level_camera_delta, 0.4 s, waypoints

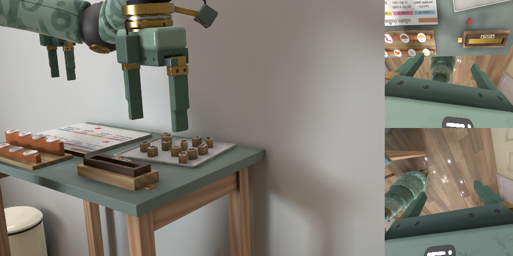R -58 127 650, 0 100 0, 57 0 -82, 110. L -347 117 1246, 0 100 0, 57 0 -82, 110. Base. Camera 373, -1 22 98, 100 6 0

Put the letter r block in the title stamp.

R501501499500500500500 L501500499500500500500 B542457407
